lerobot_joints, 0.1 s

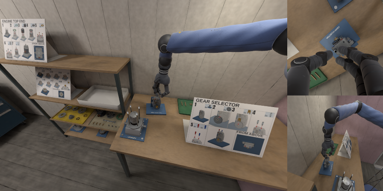R joints 112 15 -104 98 -78 19 114, 741 56 1003, 0 1 -100, 53 85 1, 9, tips 0 -17 176, 15 17 178, -15 12 177. Torso joints 625. Base. Camera 141 21 1453, 76 21 -62, 27 -96 0
{"j1.pos": 111.7, "j2.pos": 15.2, "j3.pos": -104.2, "j4.pos": 98.2, "j5.pos": -78.3, "j6.pos": 19.4, "j7.pos": 114.4, "grip.pos": 6, "thumb_x.pos": 0.0, "thumb_y.pos": -17.3, "thumb_z.pos": 175.9, "index_x.pos": 15.2, "index_y.pos": 16.5, "index_z.pos": 177.8, "middle_x.pos": -15.2, "middle_y.pos": 12.0, "middle_z.pos": 176.7, "t1.pos": 624.6, "forward.pos": 0.0, "left.pos": 0.0, "turn_left.pos": 0.0}

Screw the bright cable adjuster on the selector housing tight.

{"j1.pos": 113.6, "j2.pos": 14.3, "j3.pos": -106.9, "j4.pos": 97.9, "j5.pos": -75.8, "j6.pos": 21.3, "j7.pos": 90.8, "grip.pos": 9, "thumb_x.pos": 0.0, "thumb_y.pos": -18.4, "thumb_z.pos": 175.9, "index_x.pos": 15.2, "index_y.pos": 18.2, "index_z.pos": 177.5, "middle_x.pos": -15.2, "middle_y.pos": 16.2, "middle_z.pos": 177.9, "t1.pos": 624.4, "forward.pos": 0.0, "left.pos": 0.0, "turn_left.pos": 0.0}
